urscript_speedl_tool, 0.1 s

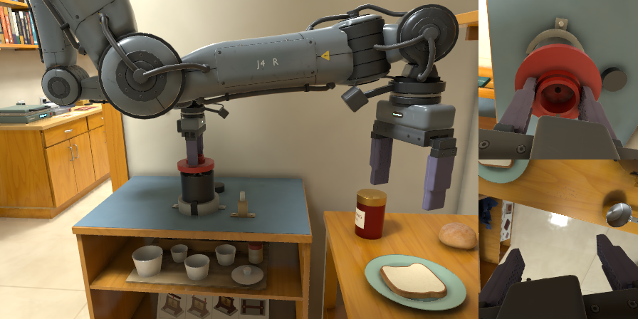R 236 190 489, 0 100 0, 33 0 -95, 94. L -135 290 1022, 0 100 0, 14 0 99, 55. Base. Camera 1298, -1 28 96, 100 2 0

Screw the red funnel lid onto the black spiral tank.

speedl(in_tool([0.000, 0.000, 0.000, 0.00, 0.00, 0.00]), a=5) # right
rq_move(0) # right
speedl(in_tool([-0.006, -0.008, 0.003, 0.00, 0.01, -0.02]), a=5) # left
rq_move(133) # left
set_base([0.000, 0.000, 0.00])
